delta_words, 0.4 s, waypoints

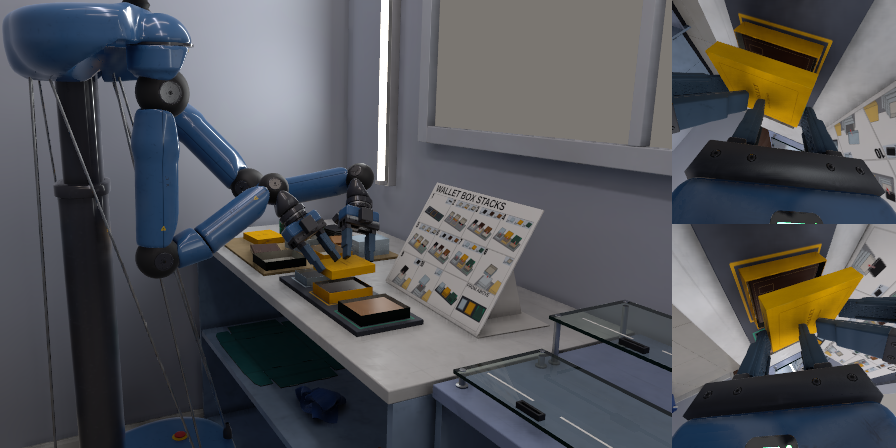R -17 411 1463, 60 76 -25, 72 -38 58, 41. L 58 407 1504, -3 79 -61, 89 29 34, 52. Base. Camera 513, 0 21 98, 100 -1 0

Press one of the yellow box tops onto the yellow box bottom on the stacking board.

R right 3 up 1 away 2 tipright 1 close 1 L left 3 down 1 near 2 tipleft 1 close 2 B505501487
